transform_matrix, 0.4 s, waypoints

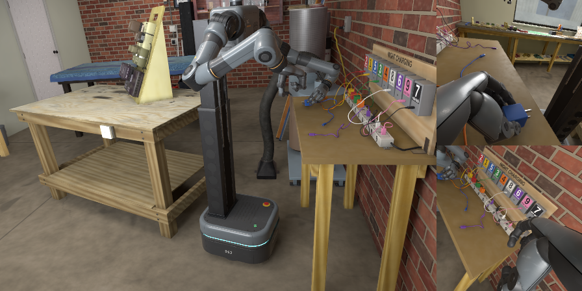R 421 -431 1140, 2 17 -99, 70 70 14, 20, tips 17 21 108, 26 71 109, 6 44 74, -13 40 66. L 363 352 895, -67 -23 -71, -30 95 -3, 25, tips 16 -24 123, 25 -66 125, 6 -65 125, -14 -42 57. Base. Camera 656 -1567 1438, -40 83 -39, 91 41 -8
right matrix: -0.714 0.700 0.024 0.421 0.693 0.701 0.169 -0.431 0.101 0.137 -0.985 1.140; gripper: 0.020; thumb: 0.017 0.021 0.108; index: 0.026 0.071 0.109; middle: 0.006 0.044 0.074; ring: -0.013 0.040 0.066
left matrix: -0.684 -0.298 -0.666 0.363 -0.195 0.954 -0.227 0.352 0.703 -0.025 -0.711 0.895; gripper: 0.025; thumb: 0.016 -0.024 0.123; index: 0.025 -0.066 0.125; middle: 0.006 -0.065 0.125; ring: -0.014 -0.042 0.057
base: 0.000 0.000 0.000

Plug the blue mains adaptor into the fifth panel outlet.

right matrix: -0.714 0.700 0.025 0.421 0.693 0.701 0.169 -0.432 0.101 0.138 -0.985 1.140; thumb: 0.017 0.021 0.107; ring: -0.013 0.041 0.066
left matrix: -0.673 -0.254 -0.695 0.370 -0.200 0.967 -0.159 0.348 0.712 0.032 -0.701 0.940; gripper: 0.011; thumb: 0.020 -0.056 0.111; index: 0.023 -0.047 0.118; middle: 0.006 -0.049 0.118; ring: -0.013 -0.042 0.056
